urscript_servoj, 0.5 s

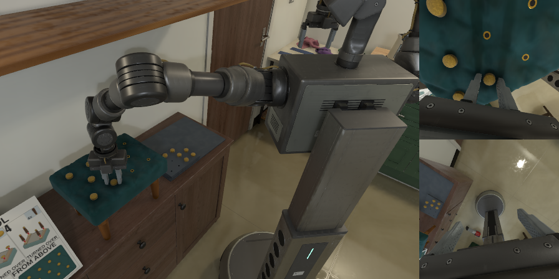R joints 159 8 -123 113 -40 55 -160, 381 -70 581, 0 0 -100, 0 -100 0, 110. L joints 54 127 -102 101 -45 13 66, 19 722 241, 0 0 -100, -1 -100 0, 32. Torso joints 876. Base. Camera -652 525 970, 76 -14 -64, -14 -99 6
servoj([2.7790, 0.1452, -2.1390, 1.9758, -0.7063, 0.9619, -2.7915]) # right
rq_move(0) # right
servoj([0.9352, 2.2198, -1.7816, 1.7677, -0.7879, 0.2296, 1.1568]) # left
rq_move(181) # left
set_torso([0.876])
set_base([0.000, 0.000, 0.0000])

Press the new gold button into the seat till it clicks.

servoj([0.9200, 2.2342, -1.7546, 1.7763, -0.8006, 0.2408, 1.1581]) # left
rq_move(188) # left
set_base([0.000, 0.000, -0.0002])
